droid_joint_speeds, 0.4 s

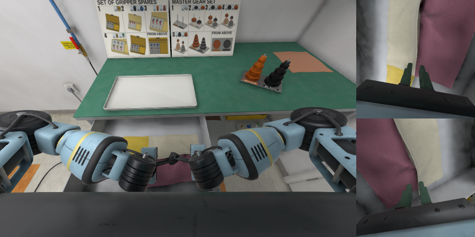R joints 101 24 -106 132 36 -95 22, 365 -68 734, 43 0 -90, 90 0 43, 19. L joints 101 29 -108 137 36 -94 22, 353 97 734, 41 0 -91, -91 0 -41, 19. Torso joints 348. Base. Head 0 54. Camera 206 0 1239, 58 0 -81, 0 -100 0

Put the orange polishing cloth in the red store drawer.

[0.05, 0.01, 0.09, 0.07, 0.13, -0.06, -0.01, 0.83, 0.06, 0.01, 0.09, 0.08, 0.14, -0.06, 0.00, 0.83, 0.000, 0.000, 0.000, 0.000, 0.00, 0.00]
